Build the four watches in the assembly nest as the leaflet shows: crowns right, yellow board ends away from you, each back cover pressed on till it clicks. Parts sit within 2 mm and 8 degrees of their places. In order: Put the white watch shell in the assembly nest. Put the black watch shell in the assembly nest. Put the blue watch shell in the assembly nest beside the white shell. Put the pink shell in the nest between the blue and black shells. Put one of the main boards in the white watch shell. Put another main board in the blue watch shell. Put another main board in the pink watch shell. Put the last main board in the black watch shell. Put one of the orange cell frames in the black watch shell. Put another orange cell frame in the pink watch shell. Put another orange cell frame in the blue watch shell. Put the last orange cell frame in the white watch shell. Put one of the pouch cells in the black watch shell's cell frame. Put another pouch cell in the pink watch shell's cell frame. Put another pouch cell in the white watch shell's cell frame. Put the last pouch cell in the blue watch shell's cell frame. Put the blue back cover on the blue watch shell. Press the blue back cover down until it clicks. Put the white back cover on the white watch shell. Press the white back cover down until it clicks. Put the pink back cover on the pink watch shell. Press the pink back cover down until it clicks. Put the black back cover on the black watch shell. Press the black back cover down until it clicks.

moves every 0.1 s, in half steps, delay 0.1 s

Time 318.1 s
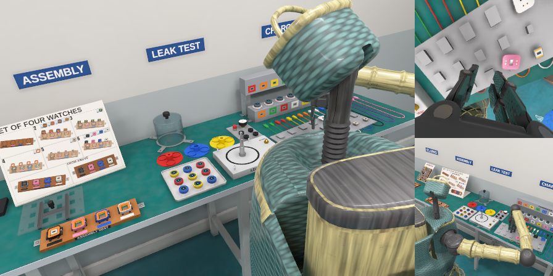C529 R604652532501600500595499470034e706613472

R560498527500522500500
R579498535500530500500
R588500539500532500500
R590502538500532500500e526512466
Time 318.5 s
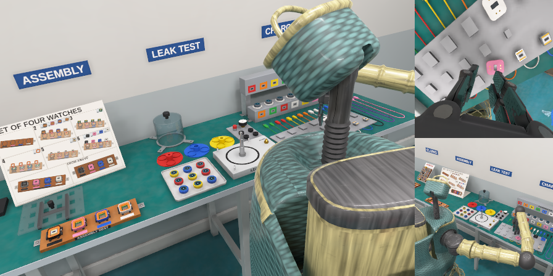C529 R620652539500600499587500451034e712614465

R588506539501534498500e525514468
R588510539501532498500e522512470
R588510539501532498500
R588514537501534498500
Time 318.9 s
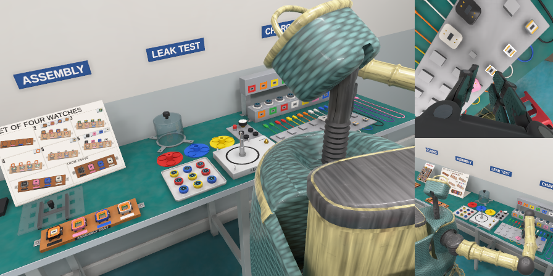C529 R637653547500600499575499434034e716616459

R586516538501532498500
R586518538501532498500
R578518537501530498500
R568518530501526498500
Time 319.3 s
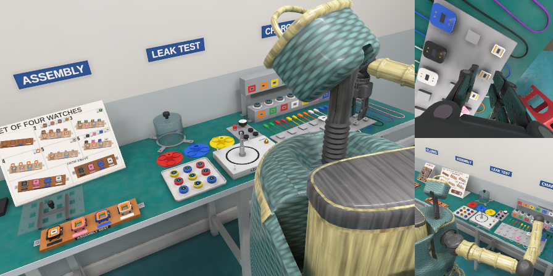C529 R657657555500600498556498417034e719617455

R547512521503518499500
R527506512503510499500
R511502505
Re499506502
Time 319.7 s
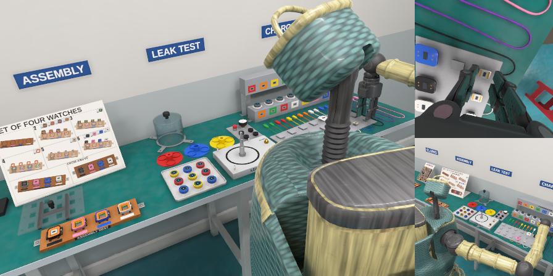C529 R666660559500600499546499411034e719618454

R498498499500500500500
hold
hold
R496506500
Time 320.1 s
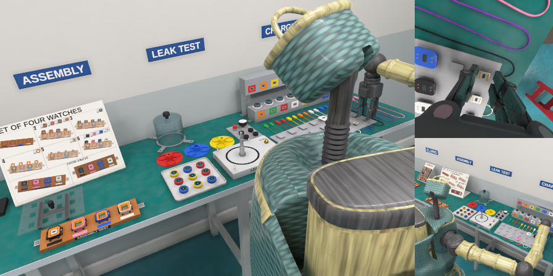C529 R666660559500600499546499411034e719618454

R497514501
R499514502
R500510500
R498506499
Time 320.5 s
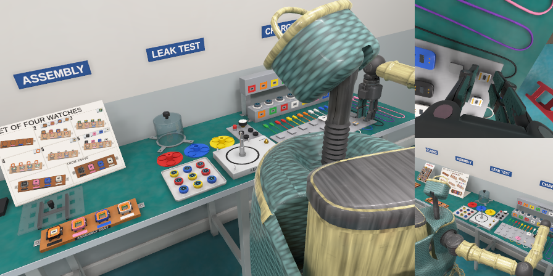C529 R666663559500600499546499411034e719619454

hold
hold
R498500499500500500489
R501500498
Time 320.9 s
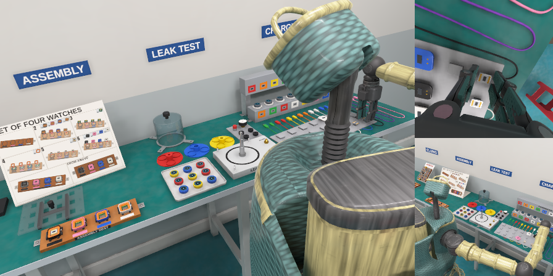C529 R666663559500600499546499411028e719619454

hold
R500498500
hold
R498498499500502500496
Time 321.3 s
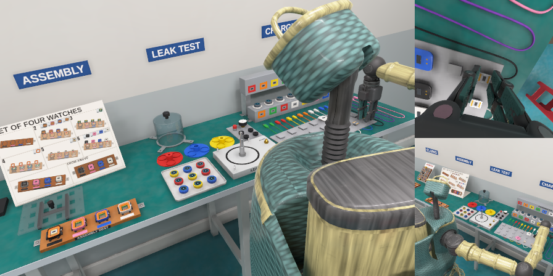C529 R666663559500600499546499411026e720619454

hold
hold
hold
R492488499
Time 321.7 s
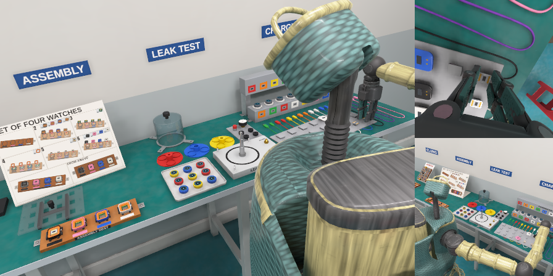C529 R666663559500600499545499411026e720619454

R480476495
R456476491500504500500
R431486487500508500500
R406488484500512500500e478496534
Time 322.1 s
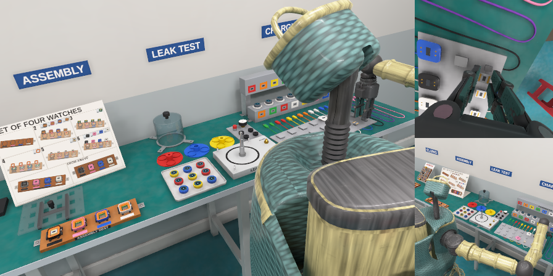C529 R655659557501600499541499409026e718617456

R386486482500514500500e472496542
R374486479500514500500e465490550
R370486477500514500500e462488551
R369486474499516502500e455490557
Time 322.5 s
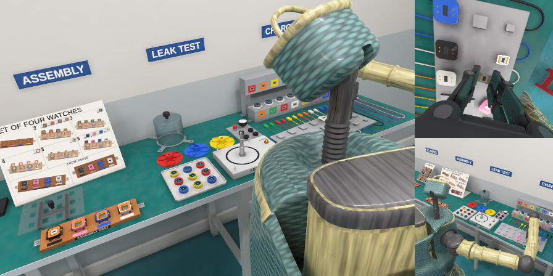C529 R631657553501600499533499405026e711616467

R366488475499516502500
R368490476499516502500
R366490477500514500500
R366490477500514500500e429486567
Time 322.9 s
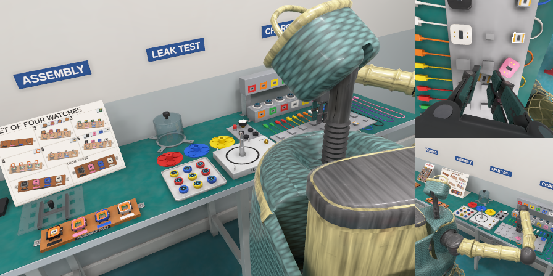C529 R603654548501600499521499402026e698612480

R368490476499516502500e425492565
R370492477499516502500e422488562
R370492477499514502500e417480559
R368494476500514500500e413486557
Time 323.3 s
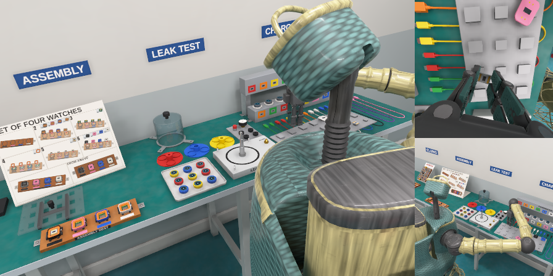C529 R571653543501600498509498400026e681609494

R368494476502516501500e405486556
R368496476501516503500e400484552
R370496477499516502500e398484547
R368496476500516500500e391484543
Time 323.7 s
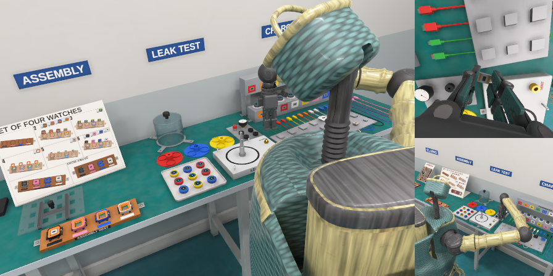C529 R546652539501600498498498400026e659605506

R368498476502514501500e391490539
R373500476501514503500e391490532
R383500478501514503500e395488525
R399500481502512501500e409494518
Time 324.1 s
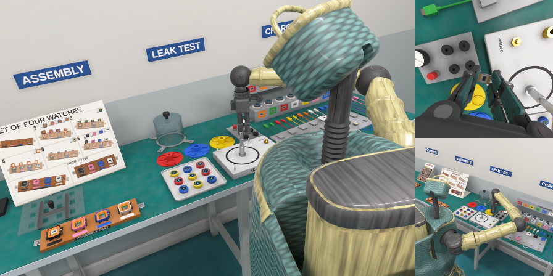C529 R518652534501600498487499401026e635602513

R415500484500510500500
R441502489499506502500
R466500493501504503500
R487500499
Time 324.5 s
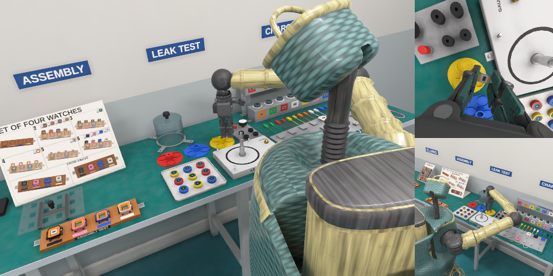C529 R504652532501600499481499402026e622601515

hold
hold
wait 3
R502498501
hold
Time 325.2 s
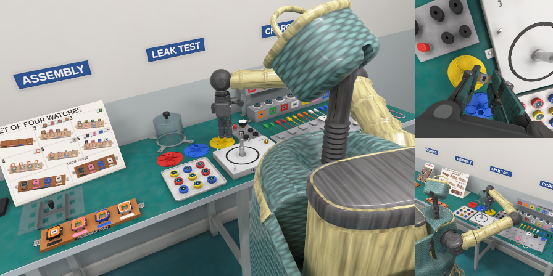C529 R504652532500600499481499402026e622601515

R502500501
hold
hold
hold
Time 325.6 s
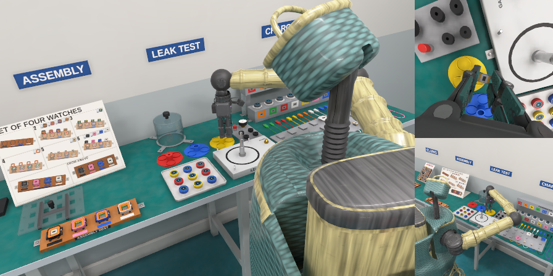C529 R504652532500600499481499402026e622602515

R498498499 B500500502
B500500510
R498500499 B500500522
R496502498 B500500533
B500500544
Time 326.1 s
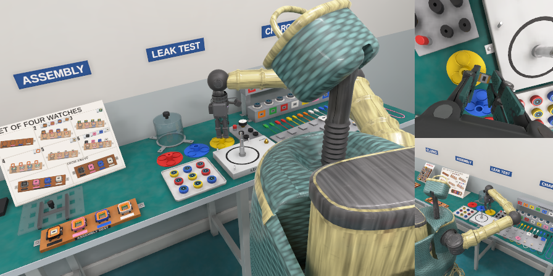C529 R497652530500600499486499401026e613602519

R496500498 B500500553
B500500562
B500500568
R498498499 B500500573
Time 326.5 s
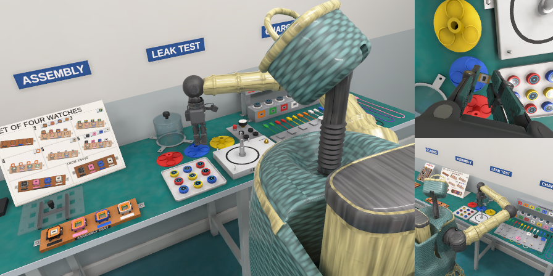C529 R465652515500600499505499400026e584601527

R499498497 B500500577
B500500578
B500500578
B500500576
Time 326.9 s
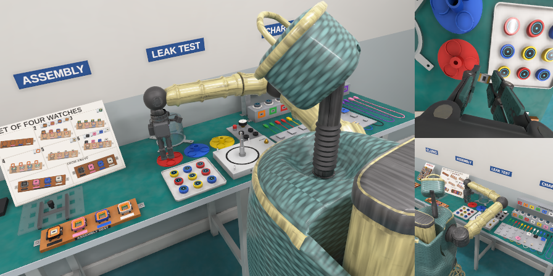C529 R436652493501600499525499403026e544601529

B500500572
B500500567
B500500560
B500500550
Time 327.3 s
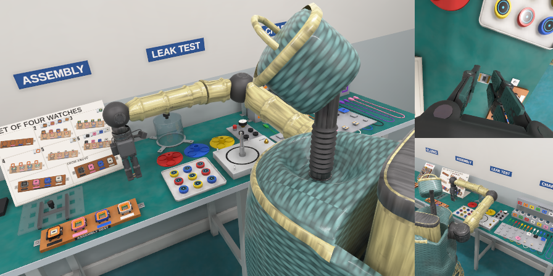C529 R411652465501600499545499411026e511601523

R501500503 B500500541
B500500531
B500500520
R502498501
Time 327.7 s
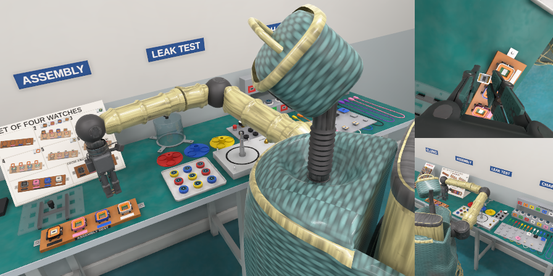C529 R400652448501600499555499416026e496601518

R503498503
hold
hold
hold
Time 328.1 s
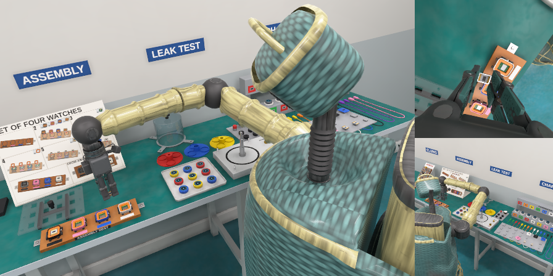C529 R400652448501600499555499417026e496601518

hold
R488500488500502500500
R474504475500506500500
R457508459500510500500
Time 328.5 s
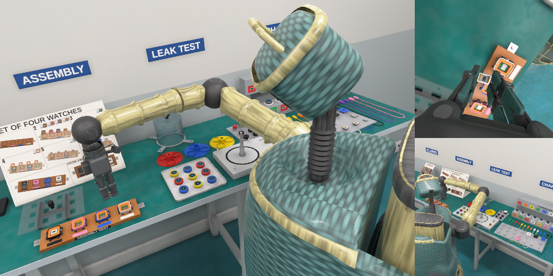C529 R397652445501600499554499416026e493601516

R444512449500512500500
R440518443500514500500
R440522443502514501500e442512443
R446522450501512503500
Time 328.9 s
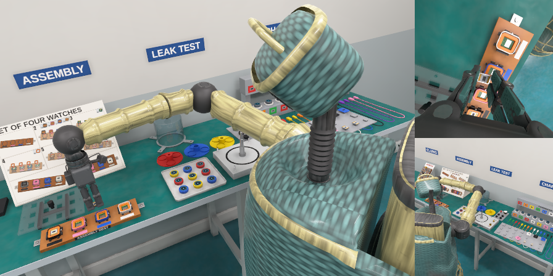C529 R386655435502600499546498411026e481602504

R452522456499510502500
R466516469499508502500
R480510480
R493504492500502500500
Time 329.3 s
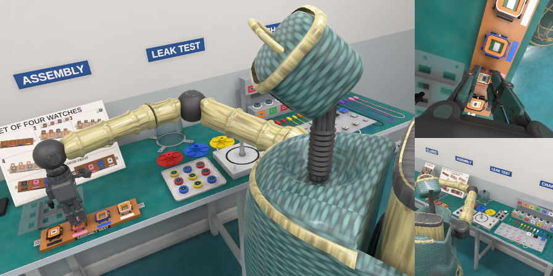C529 R377659427502600499540499408026e474604497

hold
hold
hold
R500502500
R500506500
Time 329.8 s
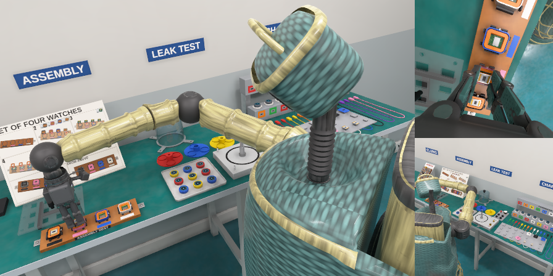C529 R377660427502600499539498408026e473604496

R500506500
R500504500
hold
hold
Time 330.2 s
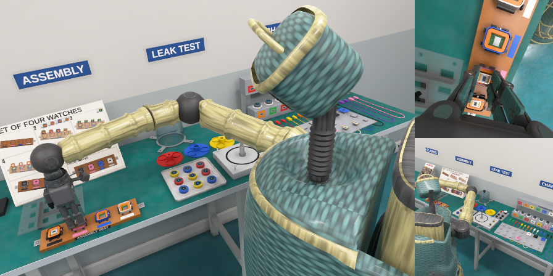C529 R377661427502600499539498408026e473605496

R501500498
hold
hold
hold
R500500500500500500510
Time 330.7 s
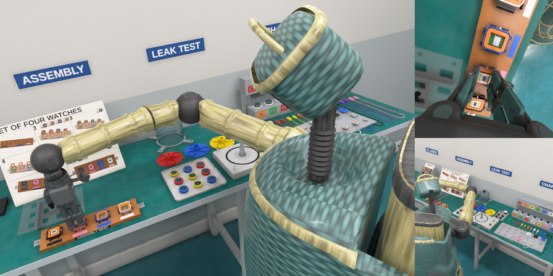C529 R377661426502600499539498408026e473605496

R500500500500500500506
hold
hold
hold
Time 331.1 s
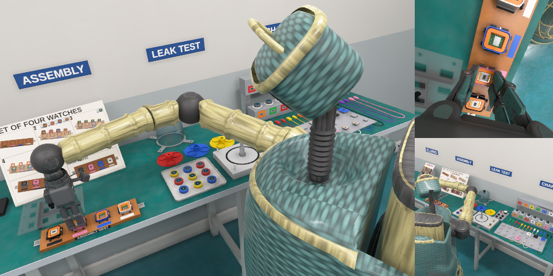C529 R377661427502600499539498408032e473605496

hold
R505488504502498501500
R510478511502496501500
R525478522499488502500
R539486535500482500495
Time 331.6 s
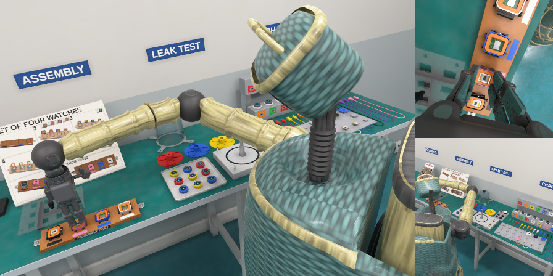C529 R379658429501600500544499410032e476603499

R552490554500474500500
R564486563498468499500e562506567
R574478570498464499500e571506571
R577474574501462498500e575498567
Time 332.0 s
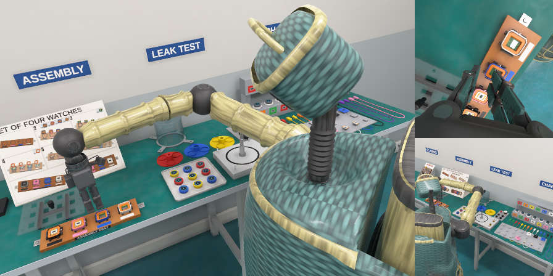C529 R393655442500600499563499422027e489603513

R577482574501462498500e577500563
R575492573501462498500e582508563
R576500575501462498500
R576500575501462498500
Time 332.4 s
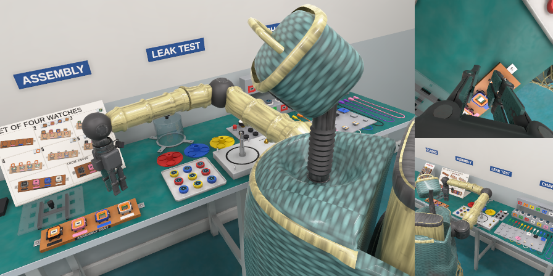C529 R411652460500600500584500446027e507604526

R577498574501462498500
R577498574501462498500e587512545
R576496575501464498500e589516542
R576496575499464497500e592514539
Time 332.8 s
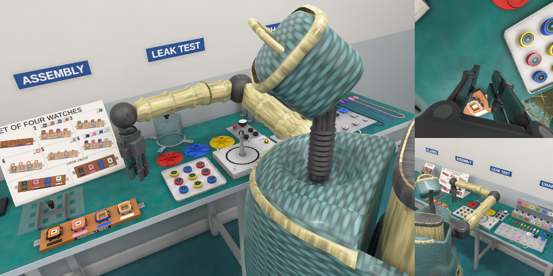C529 R428652476500600500596500471027e527606537

R576494575499462497500e594512535
R577496574501462498500e595516532
R577500574501462498500
R575500573501462498500
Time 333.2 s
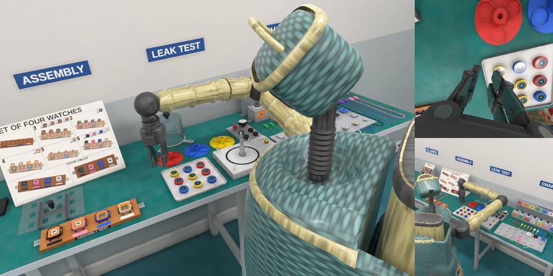C529 R443651490501600500600499496027e548610544

R574498575501462498500
R575500573501464498500e599514514
R574502570501464498500e596518510
R568502568501466498500e587518506
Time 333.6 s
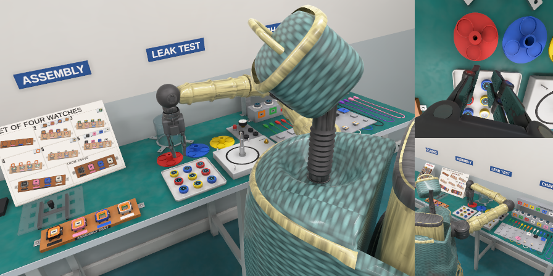C529 R459651506501600500597499524027e570612547

R559500559501470498500e574514502
R548502545501476498500
R533500530500484500500
R519498517500490500500
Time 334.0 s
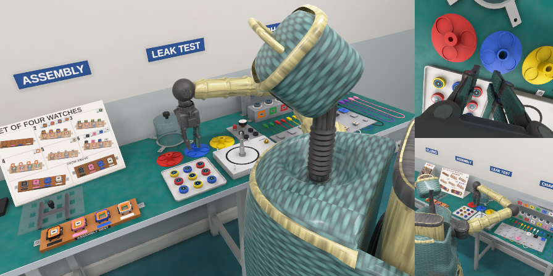C529 R470652516501600500591499541027e583615547

R507500508
hold
hold
R499498497
hold
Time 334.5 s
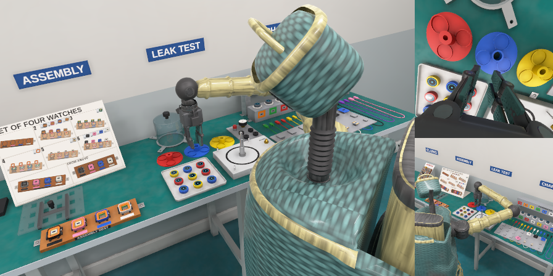C529 R471652517501600500590499543027e585615547

hold
hold
R497498497
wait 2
R500500500
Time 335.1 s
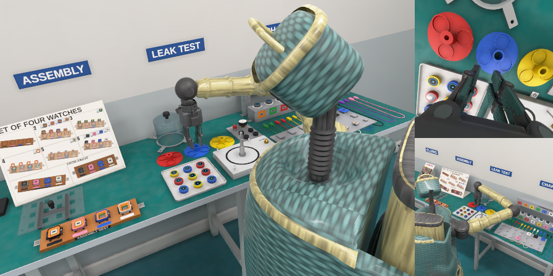C529 R471652517501600500590499543027e584615547

hold
B500500498
B500500490
B500500478
B500500466
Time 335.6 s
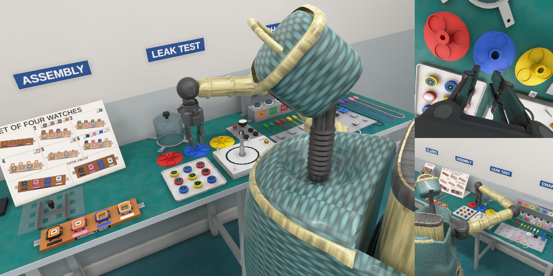C529 R476652519501600500591499540027e590615546

R504498502 B500500456
B500500446
B500500438
R501500498 B500500432
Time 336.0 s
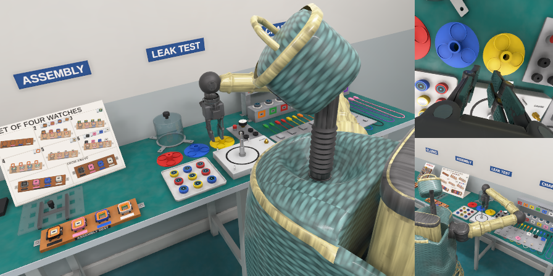C529 R502652530501600500597499525027e619615538

R501500498 B500500427
B500500423
R501498498 B500500422
B500500422
